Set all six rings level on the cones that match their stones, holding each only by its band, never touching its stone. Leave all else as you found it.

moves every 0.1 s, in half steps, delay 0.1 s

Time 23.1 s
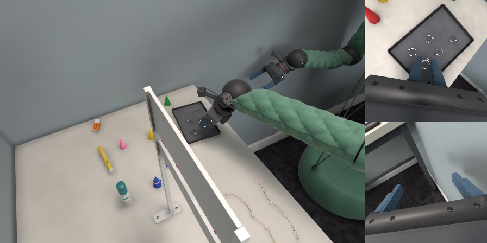C546 R574694495415548480484512598110e725704567 L506665410456586527553500585019e622600310

L428460488497466496500e451508541
L411482483495464497500
L411496483495464497500
L412500480496462499500
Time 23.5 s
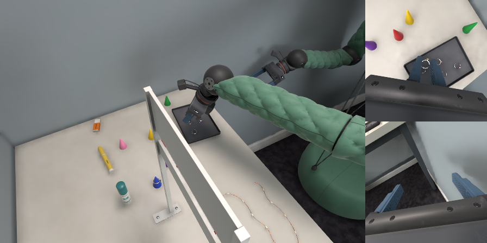C546 R574694495415548480484512598110e725704567 L488660407454588514529500596019e611602319

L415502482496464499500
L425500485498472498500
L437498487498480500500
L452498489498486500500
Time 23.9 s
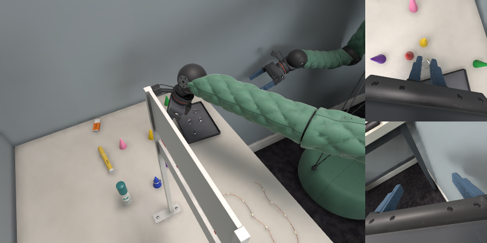C546 R574694495415548480484512598110e725704567 L471661403454589503508501600019e601605331

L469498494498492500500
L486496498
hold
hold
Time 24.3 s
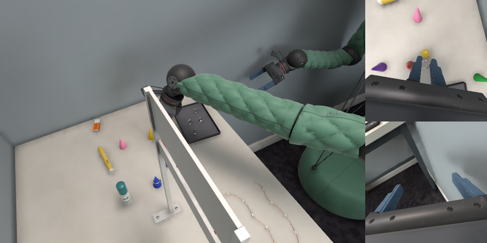C546 R574694495415548480484512598110e725704567 L466661402454589500504502600019e599605334

hold
L502498502500498500500
hold
hold
L488496502
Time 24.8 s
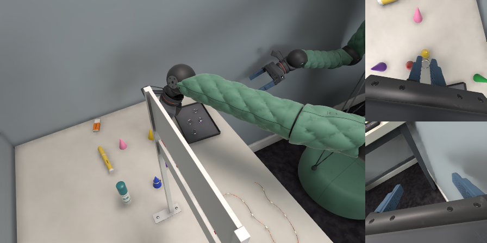C546 R574694495415548480484512598110e725704567 L466662403454589500504502600019e598605335

L472498502
L468514503
L474528500
L486532502
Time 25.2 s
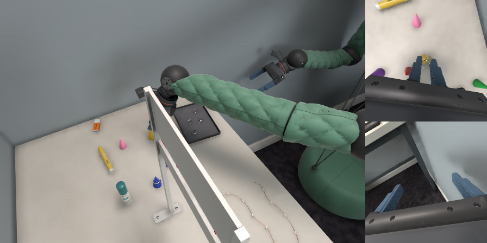C546 R574694495415548480484512598110e725704567 L460665403454589500503502600019e595607340

L496528501
L502520502e494508515
L504510501
L502502502
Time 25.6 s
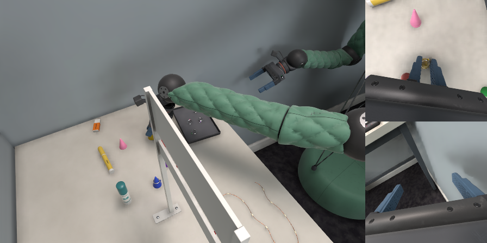C546 R574694495415548480484512598110e726704567 L459671403454589500503502600019e595608341

L502498502
hold
hold
L502496502499500494500
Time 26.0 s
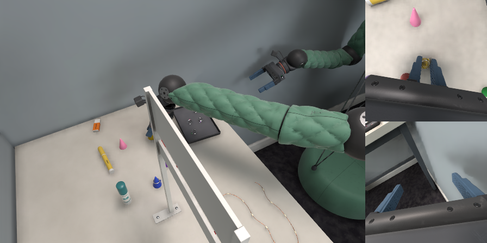C546 R574694495415548480484512598110e725704567 L459671403454589500503502600019e595608341

L502494502500500486500
L500496502499500480500
L502496500499500478500
L504498501
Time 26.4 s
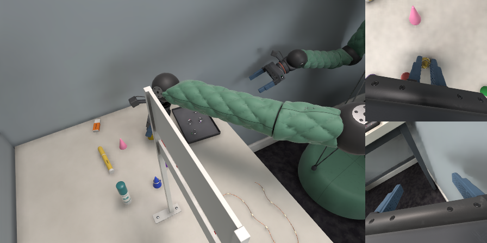C546 R574694495415548480484512598110e725704567 L458671403466594500504502600019e591607347

L502498502499500496500
hold
L502498500
hold
hold
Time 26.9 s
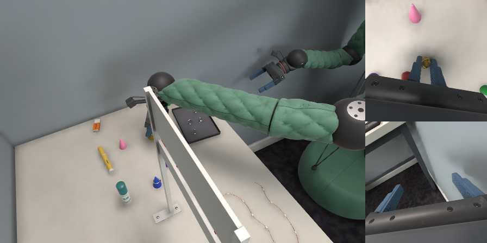C546 R574694495415548480484512598110e726704567 L459671403468595500504502600019e590607348

L502498502500500500510
hold
hold
hold
hold
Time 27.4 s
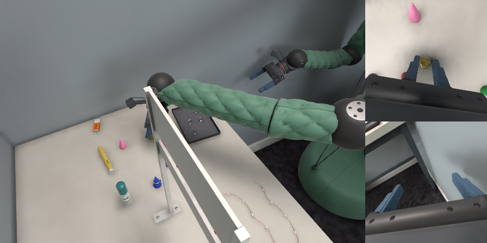C546 R574694495415548480484512598110e725704567 L458672403468595500504502600029e590607348

hold
hold
hold
L502480502
L506464501
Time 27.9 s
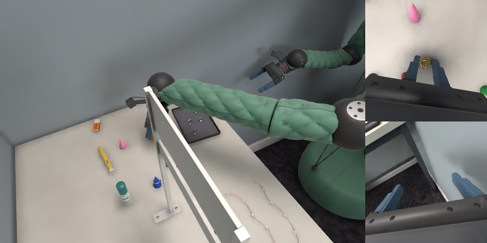C546 R574694495415548480484512598110e726704567 L459672403468595500504502600029e590607347

L520442501499494504500
L539434502499486508500
L570450506498478512500
L592478507498472514500
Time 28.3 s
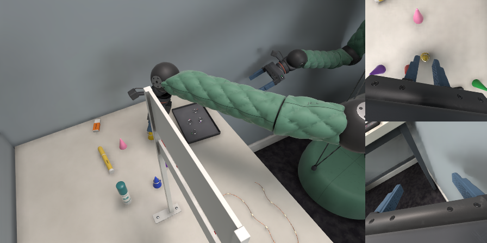C546 R574694495415548480484512598110e726704567 L464660403464593497496502600029e595603338

L598496508498470514500
L600502508498468514500
L592514509498472514500
L584524508498474512500
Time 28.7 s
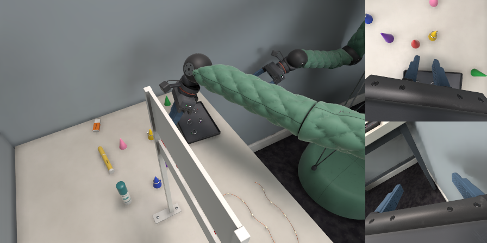C546 R574694495415548480484512598110e725704568 L485659404455588486474502596029e605604326

L564532507499480510500
L539534504499488506500e508514497
L523530503498492502500
L512518502
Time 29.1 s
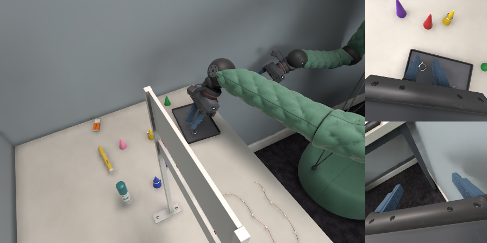C546 R574694495415548480484512598110e725704568 L497667405451585479461501592029e608607324

L508506503500498500500
hold
L502496500
hold
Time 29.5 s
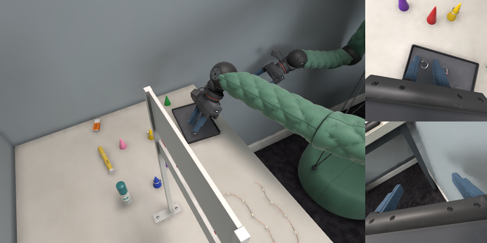C546 R574694495415548480484512598110e725704568 L498669405452585478460501592029e609607324

hold
hold
L502506502500504500500
L503514504500506500500
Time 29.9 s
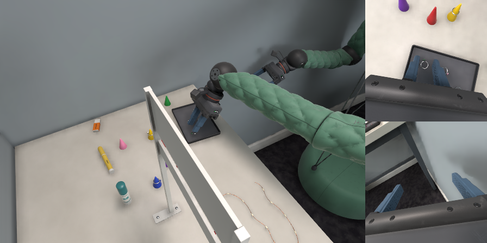C546 R574694495415548480484512598110e725704568 L498670405451585479461501592029e609607324

L502520502500506502500
L502518502500506502500
L502512502
L502504502
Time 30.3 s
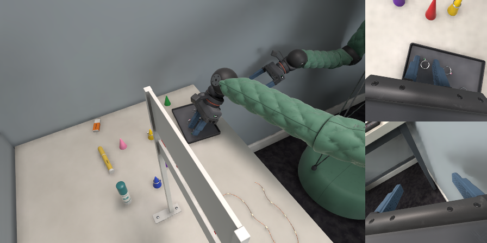C546 R574694495415548480484512598110e725704568 L498674405450585481465500594029e609609323

L502500502
hold
hold
L502496500500500500484
hold
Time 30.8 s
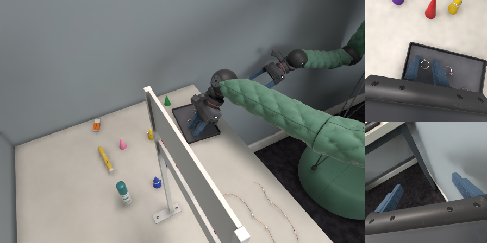C546 R574694495415548480484512598110e725704568 L498675405450585481465500594029e609609323

hold
hold
L502494502
L502482502
L501464504500504500500
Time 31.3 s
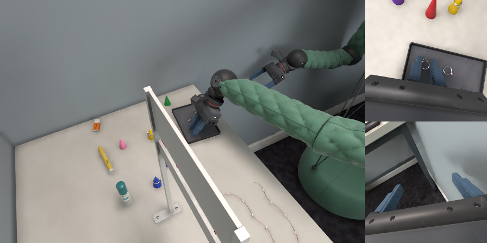C546 R574694495415548480484512598110e725704568 L498674405450585481465500594019e609609323

L494438517500514498500
L484422533502522498500
L474442556501530496500e469484527
L462472574501536496500
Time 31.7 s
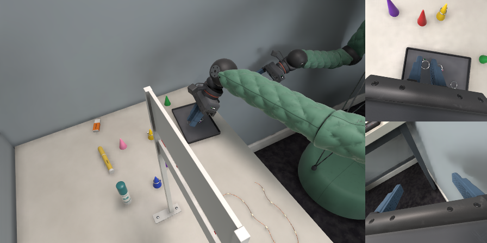C546 R574694495415548480484512598110e725704568 L495662410450585488476500597019e606604325

L459492581501538496500
L461498578502536498500
L461500578504536497500
L462498576504532497500
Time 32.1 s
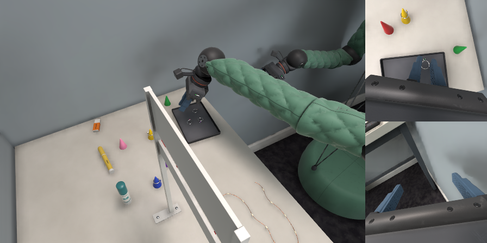C546 R574694495415548480484512598110e725704567 L486661428451587502504500600019e598606335

L467498567502524498500
L475498554500518500500
L483498537500512500500
L491498522
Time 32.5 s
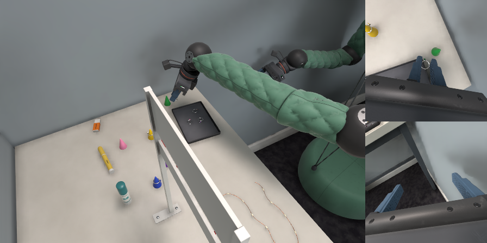C546 R574694495415548480484512598110e725704567 L479661441454588512522498598019e592607344

L497496510500502500500
hold
hold
hold
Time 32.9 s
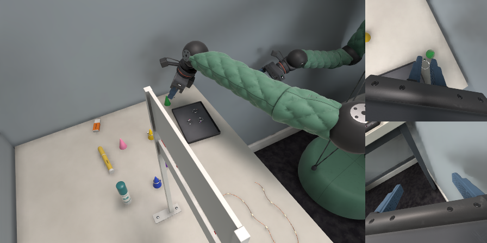C546 R574694495415548480484512598110e725704567 L478661443454588512523498597019e592608345

L490498512
L477502524
L470512529
L471524526e477512548
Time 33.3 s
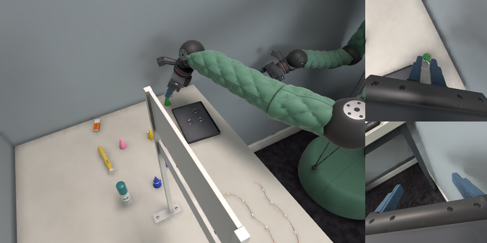C546 R574694495415548480484512598110e725704567 L473663447455588512523498597019e588609351

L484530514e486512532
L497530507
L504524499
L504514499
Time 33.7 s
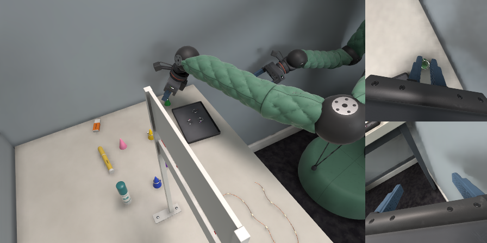C546 R574694495415548480484512598110e725704567 L471670449454588512523498597019e587611354

hold
L502500502
hold
hold
L502496502501500506500
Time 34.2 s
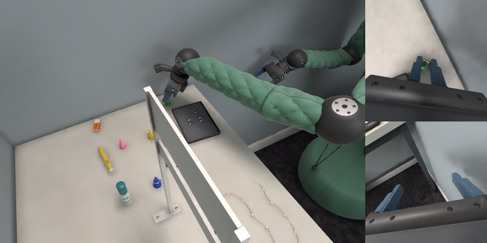C546 R574694495415548480484512598110e725704567 L471671449454588512523498597019e588611354

L502494502504500514500
L504494501505500520500
L504494501505500520500
L502496502504500514500
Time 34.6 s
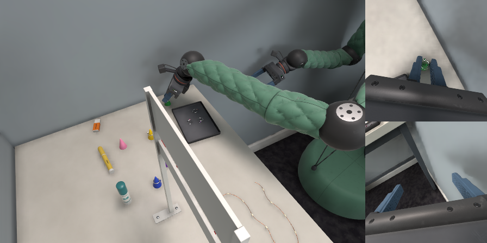C546 R574694495415548480484512598110e725704567 L471671449444581515523498597019e590613350

L502500502
hold
hold
L502496502
hold
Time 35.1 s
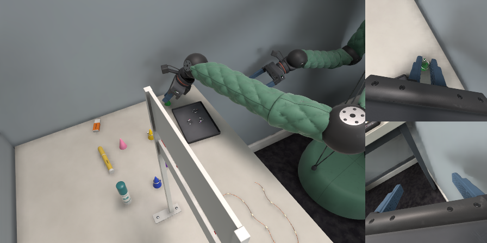C546 R574694495415548480484512598110e725704567 L471671449442580516523498597019e591614350

hold
hold
L502496500500500500510
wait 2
L502496502
hold
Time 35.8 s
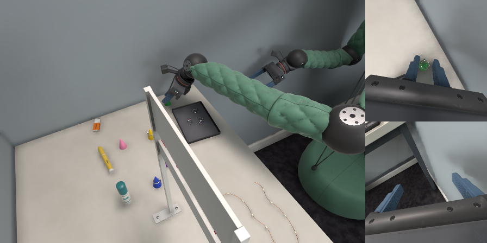C546 R574694495415548480484512598110e725704567 L471671449442580516523498597029e591614350

hold
L502482502
L504468499498498500500
L513448494498490498500
L527436490499480496500
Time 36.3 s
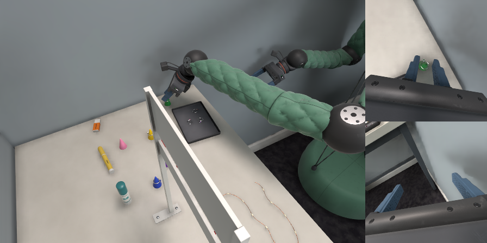C546 R574694495415548480484512598110e725704567 L472665448442580513520498598029e591612349

L542450482501472494500
L553480474501468492500
L557496472499464492500
L553498474499464492500
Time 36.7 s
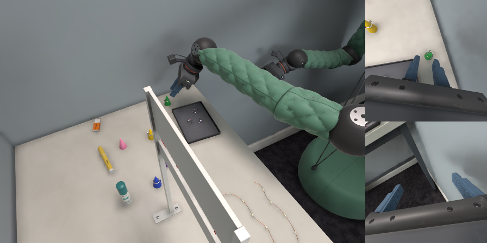C546 R574694495415548480484512598110e725704568 L482659442444583500496497600029e593610345

L553502476499464492500e502502498
L551506474499466492500
L551514474499466492500
L547522477499470492500
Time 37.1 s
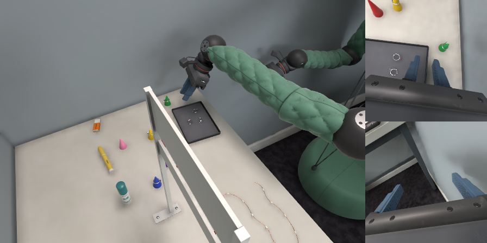C546 R574694495415548480484512598110e725704568 L493661437451586486470498595029e595611342

L536530483499476494500
L527532488499480494500
L518524495499488496500
L512516498500492498500
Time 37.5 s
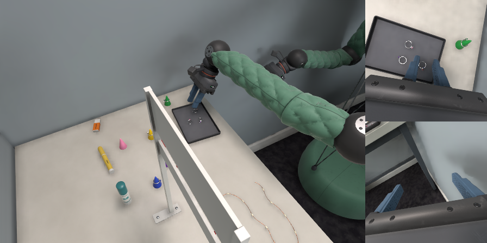C546 R574694495415548480484512598110e725704568 L499668434457588479457500590029e596614342

L506504499
L504498499
hold
hold
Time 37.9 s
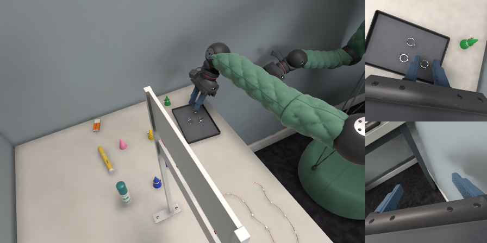C546 R574694495415548480484512598110e725704568 L500669433458588479455500589029e596614342

L502506502500502500500
L502516502500504500500
L502520502500506500500
L502518500
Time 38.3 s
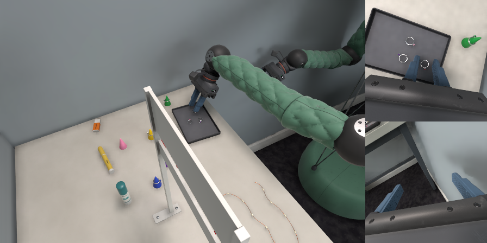C546 R574694495415548480484512598110e725704568 L500672433457588480458500591029e597616342

L502514500
L502506502
hold
hold
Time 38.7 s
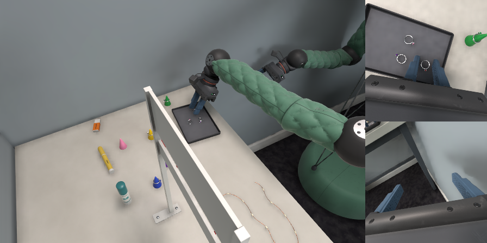C546 R574694495415548480484512598110e725704568 L500675433457588480458500591029e597617342

hold
L502496502500500500484
hold
hold
hold
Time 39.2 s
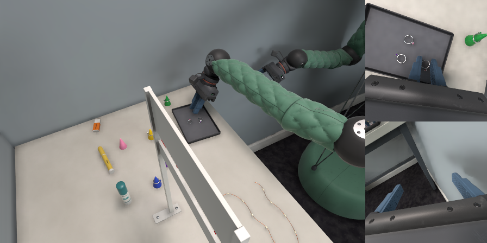C546 R574694495415548480484512598110e725704568 L500675433457588480458500591019e597617342

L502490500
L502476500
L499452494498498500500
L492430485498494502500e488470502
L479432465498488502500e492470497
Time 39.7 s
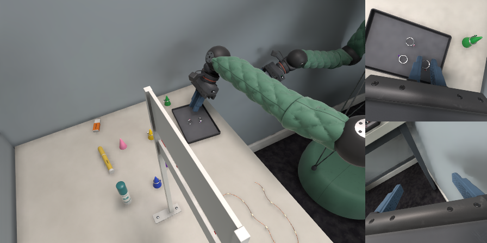C546 R574694495415548480484512598110e725704568 L499668432457588479457501590019e596612341

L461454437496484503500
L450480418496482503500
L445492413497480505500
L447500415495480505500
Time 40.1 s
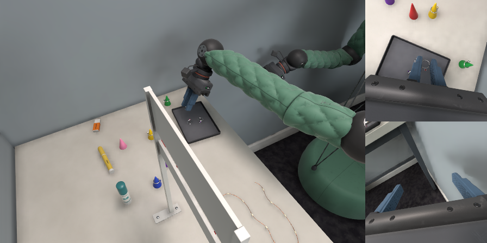C546 R574694495415548480484512598110e725704568 L489660418459587472446501584019e597609339

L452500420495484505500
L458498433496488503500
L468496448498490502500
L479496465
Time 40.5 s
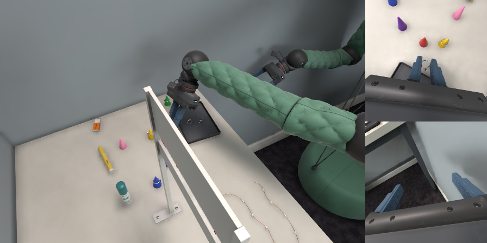C546 R574694495415548480484512598110e725704568 L479661401461585465437502577019e597608338

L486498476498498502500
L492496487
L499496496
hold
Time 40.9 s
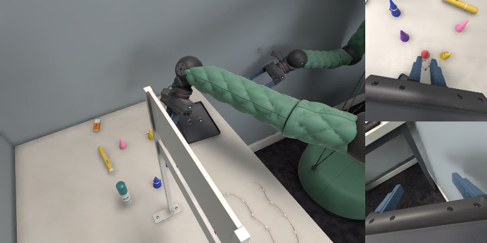C546 R574694495415548480484512598110e725704568 L476661396461585464435502576019e597608338

hold
hold
L491496491
L479500483
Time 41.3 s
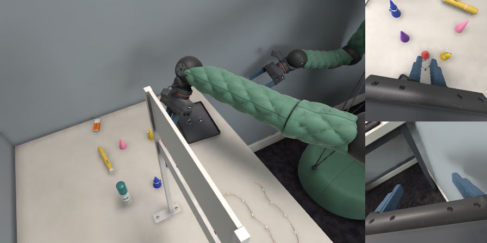C546 R574694495415548480484512598110e725704568 L475661395461585464435502576019e597608338

L475514479
L479528481
L490534489
L500528498e492510515
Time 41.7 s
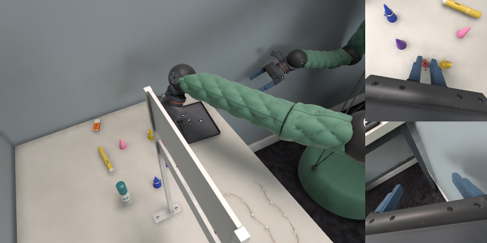C546 R574694495415548480484512598110e725704568 L470667392461585464435502576019e596610340

L502520502
L502508502
L502504502
hold
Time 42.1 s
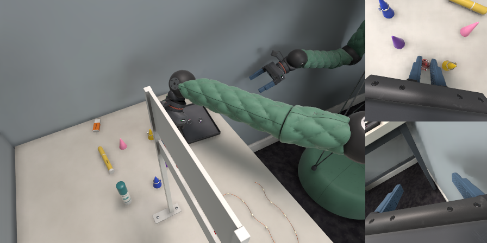C546 R574694495415548480484512598110e725704568 L470671392460584464435502576019e596610340

hold
L502496502497500505500
L502492502493500509500
L502492502488500514500
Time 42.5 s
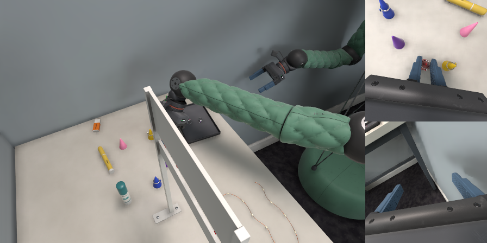C546 R574694495415548480484512598110e725704568 L470671392458582462435502576019e596610340

L504494501486500516500
L504498501
L502498500497500505500
L502498500
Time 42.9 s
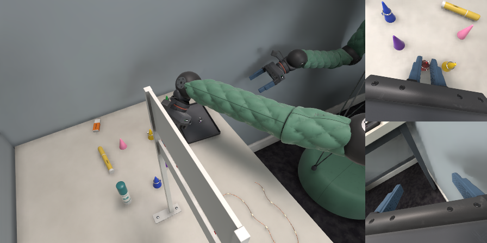C546 R574694495415548480484512598110e725704568 L470671392452576457435502576019e597611339

hold
hold
L502498502500500498510
hold
hold
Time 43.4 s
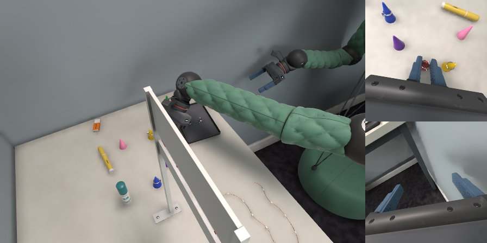C546 R574694495415548480484512598110e725704568 L470671392452576456435502576019e597611340

hold
hold
hold
hold
